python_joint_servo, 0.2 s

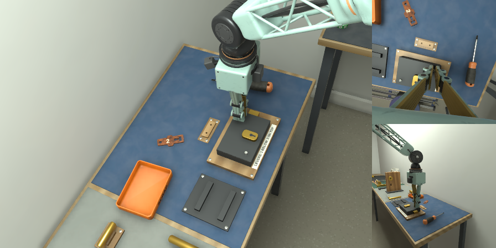R joints 16 55 72 0 53 159, 954 -267 68, 0 0 -100, 9 -100 0, 8. Torso joints 146. Camera 683 345 990, 35 -46 -82, -88 -45 -13
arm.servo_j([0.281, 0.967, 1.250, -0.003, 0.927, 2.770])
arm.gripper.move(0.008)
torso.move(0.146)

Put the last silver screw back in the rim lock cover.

arm.gripper.move(0.020)
